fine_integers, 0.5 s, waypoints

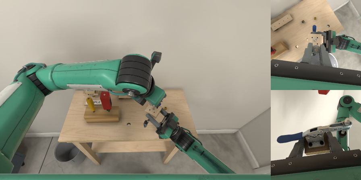R 441 -78 213, 48 71 51, -83 56 1, 56. L 420 -62 339, 34 -30 -89, -67 -75 0, 18. Base. Head 0 50. Camera 131 -1 731, 64 0 -77, 0 -100 0
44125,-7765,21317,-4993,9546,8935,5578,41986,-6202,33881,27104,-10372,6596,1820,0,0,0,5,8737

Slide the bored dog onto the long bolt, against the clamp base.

44145,-7781,21358,-4984,9538,8939,4561,43866,-7981,33019,27122,-10346,6454,0,2,11,1,10,8733
